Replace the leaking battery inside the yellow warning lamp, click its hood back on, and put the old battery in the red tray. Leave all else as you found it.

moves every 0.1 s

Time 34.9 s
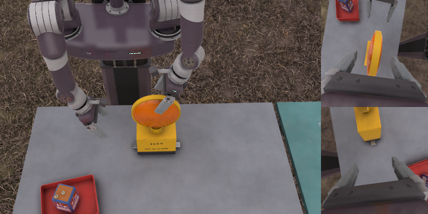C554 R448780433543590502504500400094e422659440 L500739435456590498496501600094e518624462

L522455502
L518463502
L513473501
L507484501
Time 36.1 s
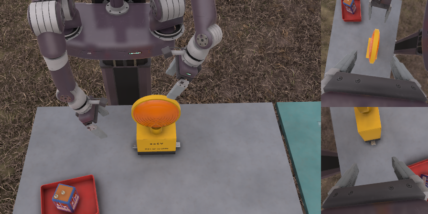C554 R449780433543590502504500400094e422659440 L509722436456590498496500600094e517616475

hold
hold
hold
hold
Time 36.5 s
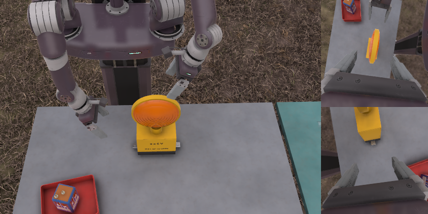C554 R449780433543590502504500400094e422659440 L509722436456590498496500600094e517616475

done
